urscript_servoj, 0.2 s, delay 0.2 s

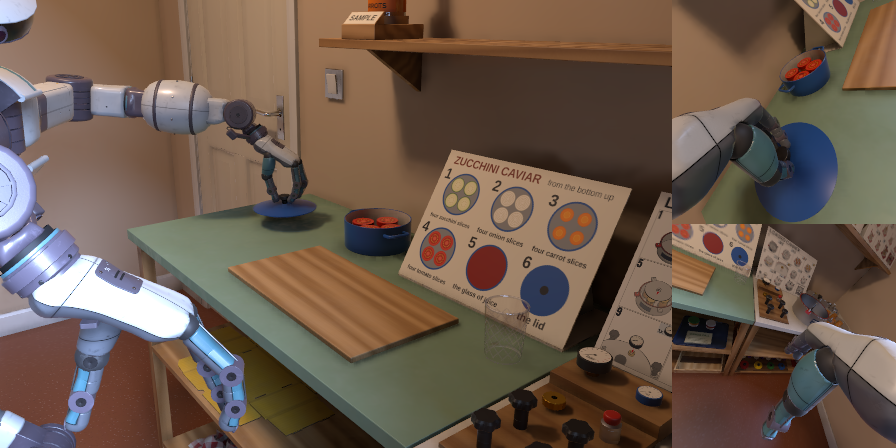R joints 50 136 -39 135 86 -17 40, 490 -490 186, 0 0 -100, 100 0 0, 119, tips 21 -14 152, 30 130 154, 6 130 155. L joints 121 93 -94 99 95 -47 -9, 652 631 80, 1 0 -100, -97 23 -1, 23, tips 21 -36 153, 30 -79 155, 6 -80 154. Torso joints 330. Base. Camera 608 -1015 543, 11 94 -32, 99 -12 0
servoj([0.8774, 2.3652, -0.6840, 2.3635, 1.4993, -0.2915, 0.6898]) # right
rq_move(0) # right
set_thumb([0.021, -0.014, 0.152]) # right
set_index([0.030, 0.130, 0.154]) # right
set_middle([0.006, 0.130, 0.155]) # right
servoj([2.1088, 1.6174, -1.6325, 1.7278, 1.6538, -0.8137, -0.1612]) # left
rq_move(206) # left
set_thumb([0.021, -0.036, 0.153]) # left
set_index([0.030, -0.079, 0.155]) # left
set_middle([0.006, -0.080, 0.154]) # left
set_torso([0.330])
set_base([0.000, 0.000, 0.0000])

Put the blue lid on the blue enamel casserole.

servoj([2.1320, 1.4879, -1.5458, 1.7098, 1.5729, -0.9199, -0.0090]) # left
rq_move(239) # left
set_thumb([0.023, -0.058, 0.146]) # left
set_index([0.029, -0.064, 0.150]) # left
set_middle([0.006, -0.073, 0.151]) # left
set_base([0.000, 0.000, -0.0001])
